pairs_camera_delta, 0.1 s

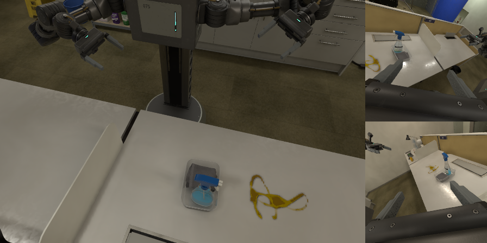R -277 -250 842, 82 57 0, -52 76 -38, 110. L 322 -277 784, -77 63 10, -57 -76 31, 107. Camera 1694, 0 -59 -81

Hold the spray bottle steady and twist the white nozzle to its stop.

R: position x=+0 y=+0 z=+0 | L: position x=-11 y=+17 z=+0 grip=-33
